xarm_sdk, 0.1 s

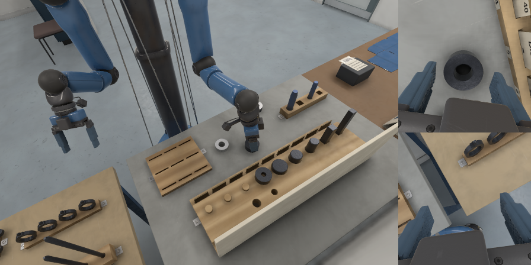R 416 -261 205, 50 0 -87, 0 -100 0, 94. L 421 360 51, 4 17 -98, 98 -17 1, 76. Base. Camera 886 148 760, -62 0 -79, 15 98 -11
right.set_servo_cartesian([415.7, -261.1, 204.8, -180.0, -30.0, -0.1])
right.set_gripper_position(850)
left.set_servo_cartesian([420.8, 360.3, 50.5, 179.6, -10.1, 80.1])
left.set_gripper_position(685)
base.move(0.0, 0.0, 0.0)

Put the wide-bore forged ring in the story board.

right.set_servo_cartesian([415.6, -261.1, 204.9, -180.0, -30.0, -0.1])
left.set_servo_cartesian([420.9, 360.3, 46.3, 179.8, -10.0, 80.1])
base.move(0.1, -0.1, 0.0)
